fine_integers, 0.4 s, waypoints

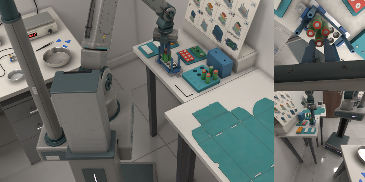R 437 -277 896, 0 0 -100, -25 -97 0, 17. Base. Camera -835 -232 1899, 71 6 -70, 2 -100 -6
43717,-27750,89620,-31151,3894,19,1695,0,0,0

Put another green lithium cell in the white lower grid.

43756,-27719,88936,-31152,3893,19,0,0,-2,3
